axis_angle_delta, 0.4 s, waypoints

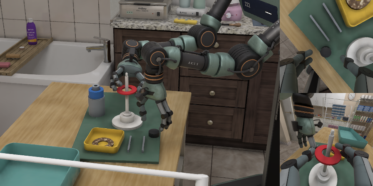R 650 47 147, 35 91 -21, 93 -31 18, 57, tips 0 -37 146, 12 30 146, -12 45 147. L 602 162 63, 0 1 -100, 44 -90 -1, 72, tips 0 45 145, 12 -43 147, -12 -45 147. Base. Camera 1071 1344 757, -30 -85 -42, -94 34 0

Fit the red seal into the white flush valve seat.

right position: 0.0 0.0 -6.9; rotation: -0.69 -0.06 -0.72 0.3; gripper: 4.3; thumb: 0.0 0.5 0.0; index: 0.0 0.0 0.0; middle: 0.0 -0.7 0.0
left position: 0.0 0.0 0.0; gripper: 7.2; thumb: 0.0 0.0 0.0; index: 0.0 0.0 0.0; middle: 0.0 0.0 0.0
base: 0.0 0.0 0.0
